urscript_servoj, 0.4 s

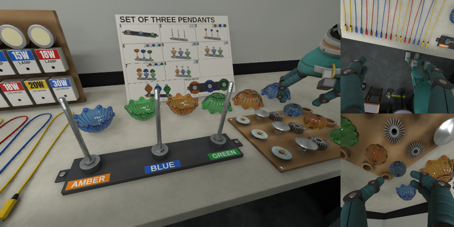R joints 32 89 -35 117 57 -76 2, 420 -478 66, 27 -32 -91, 75 66 -1, 56, tips 0 -37 146, 12 36 147, -12 36 147. L joints 12 125 10 117 -55 82 -55, 335 372 292, 0 0 -100, 7 -100 0, 126, tips 0 75 145, 12 -74 147, -12 -74 147. Torso joints 469. Base. Head -18 32. Camera 193 -28 240, 80 -26 -53, -31 -95 0
servoj([0.5555, 1.5535, -0.6054, 2.0388, 0.9922, -1.3252, 0.0398]) # right
rq_move(142) # right
set_thumb([0.000, -0.037, 0.146]) # right
set_index([0.012, 0.036, 0.147]) # right
set_middle([-0.012, 0.036, 0.147]) # right
servoj([0.2026, 2.1755, 0.1738, 2.0366, -0.9653, 1.4365, -0.9610]) # left
rq_move(0) # left
set_thumb([0.000, 0.075, 0.145]) # left
set_index([0.012, -0.074, 0.147]) # left
set_middle([-0.012, -0.074, 0.147]) # left
set_torso([0.469])
set_base([0.000, 0.000, 0.0000])
set_head([-0.3117, 0.5633])

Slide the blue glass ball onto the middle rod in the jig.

servoj([0.5461, 1.5283, -0.6202, 2.0220, 0.9608, -1.3124, 0.0449]) # right
servoj([0.1998, 2.1771, 0.1752, 2.0361, -0.9644, 1.4351, -0.9616]) # left
